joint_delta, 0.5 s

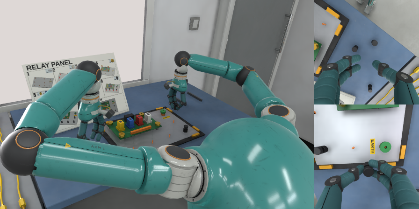R joints 115 63 -65 95 98 -100 59, 541 -168 71, 0 0 -100, 100 0 0, 7, tips 0 -12 144, 12 12 146, -12 11 146. L joints 116 98 -62 119 112 -100 -7, 418 309 121, 0 0 -100, -52 86 0, 24, tips 0 21 145, 12 -20 147, -12 -20 146. Torso joints 352. Base. Camera -247 566 623, 70 -55 -46, -58 -81 8

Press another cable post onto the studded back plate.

R498501500497499501495493t500521489i500483493m500483492 L501494500498499498503500t500500500i500500500m500500500 B460538500
